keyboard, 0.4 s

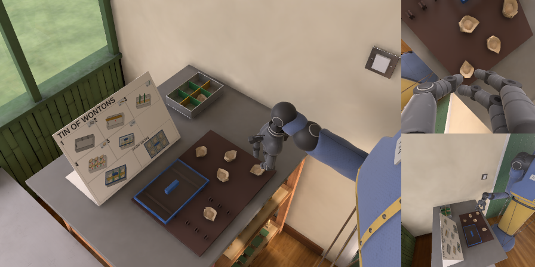R 221 1072 842, -11 98 14, -15 -15 98, 6, tips 0 -22 177, 15 23 178, -15 -10 160. Base. Camera 1171, 0 74 67, 100 0 0

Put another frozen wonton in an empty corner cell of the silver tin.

> z10 thumb 0 -8 0 index 0 4 0
